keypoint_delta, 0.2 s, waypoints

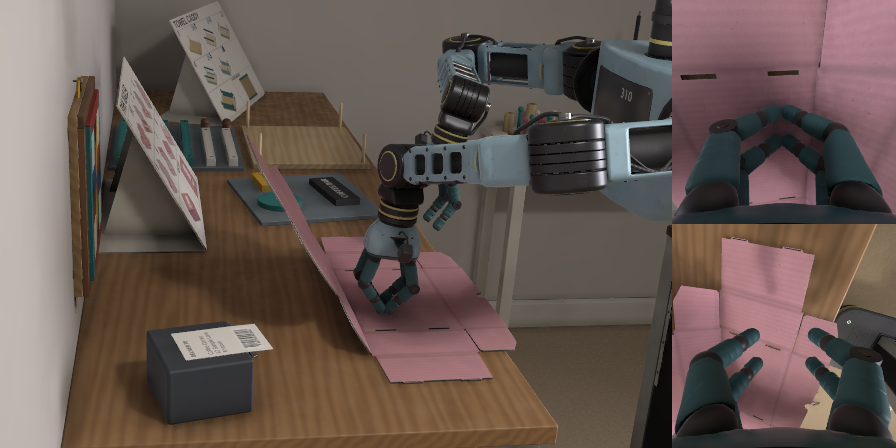R 177 576 1664, -28 96 -3, 88 27 40, 49, tips 18 -33 131, 19 33 131, -19 33 131, -19 -33 131. L 106 635 1419, -10 99 -1, -98 -10 -15, 0, tips 19 4 129, 19 -9 128, -19 -8 128, -19 5 128. Base. Camera 661, 2 34 94, 100 -6 0

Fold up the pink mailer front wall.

R563522441471482502481501484t500500500i500501500m500500500r500500500 L500501499495500500504501501t500501500i500499500m500499500r500501500 B500500500
